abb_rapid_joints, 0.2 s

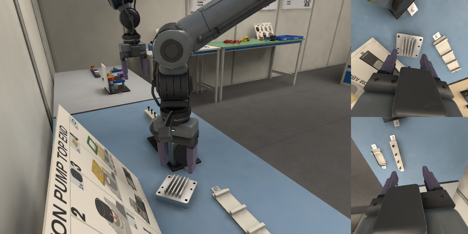R joints 91 65 -123 130 -64 -20 81, 301 -305 222, 0 0 -100, 93 -37 0, 68. L joints 70 12 -109 61 -61 -6 -22, 513 101 97, -1 0 -100, -29 96 1, 64. Torso joints 655. Base. Camera 854 408 434, -67 -61 -42, -66 75 -3
T_ROB_R: MoveAbsJ [90.8,65.4,-123.1,129.5,-63.6,-19.7,81.2], vmax, fine, tool0;
T_ROB_R: g_MoveTo 67.9;
T_ROB_L: MoveAbsJ [70.0,12.0,-108.5,61.2,-61.5,-6.5,-22.2], vmax, fine, tool0;
T_ROB_L: g_MoveTo 63.9;
Set_torso [655.1];
Set_base [0.0,0.0,0.0];

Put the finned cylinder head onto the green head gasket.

T_ROB_R: MoveAbsJ [90.8,65.4,-123.1,129.5,-63.6,-19.7,81.1], vmax, fine, tool0;
T_ROB_L: MoveAbsJ [68.8,11.4,-108.7,59.3,-60.2,-7.0,-21.7], vmax, fine, tool0;
Set_base [0.1,0.0,0.0];
